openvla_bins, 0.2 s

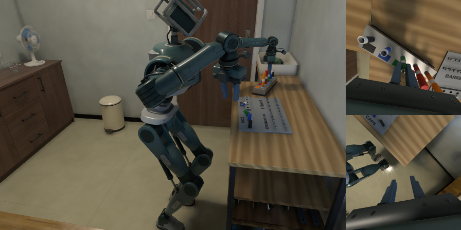R 216 -71 939, 18 82 55, 70 29 -65, 36. L 668 -298 1750, 7 89 45, -23 45 -86, 12. Base. Camera 1486, -5 -89 -45

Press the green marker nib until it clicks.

128 128 128 128 128 128 84 128 130 129 128 128 128 0 128 128 128
